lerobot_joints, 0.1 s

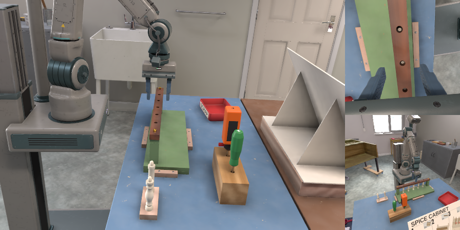R joints -66 1 -78 134 2 45 82, 372 -60 168, 1 0 -100, -100 9 -1, 56. Torso joints 479. Base. Camera 310 -1101 563, 10 91 -41, 99 -9 5
{"j1.pos": -66.1, "j2.pos": 1.4, "j3.pos": -77.6, "j4.pos": 134.1, "j5.pos": 1.7, "j6.pos": 45.3, "j7.pos": 82.2, "grip.pos": 51, "t1.pos": 479.1, "forward.pos": 0.0, "left.pos": 0.0, "turn_left.pos": 0.0}

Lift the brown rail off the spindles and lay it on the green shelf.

{"j1.pos": -65.0, "j2.pos": 3.0, "j3.pos": -77.3, "j4.pos": 134.3, "j5.pos": 4.0, "j6.pos": 44.7, "j7.pos": 79.8, "grip.pos": 51, "t1.pos": 479.0, "forward.pos": -0.2, "left.pos": 0.0, "turn_left.pos": 0.0}
